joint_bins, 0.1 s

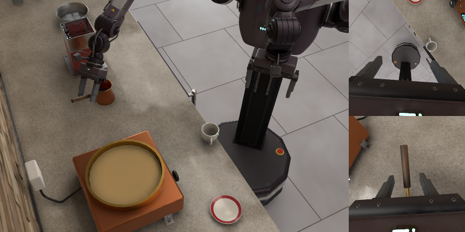R joints 35 102 -68 88 -15 11 110, 472 -633 981, 66 -4 -75, -27 -94 -19, 57. L joints 143 6 -120 82 -77 55 158, 482 23 1265, 0 0 -100, 0 -100 0, 110. Torso joints 801. Camera 1328 20 2075, -61 -21 -76, -33 94 1

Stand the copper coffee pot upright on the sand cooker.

128 126 128 126 128 128 127 131 128 128 128 128 128 128 128 255 128
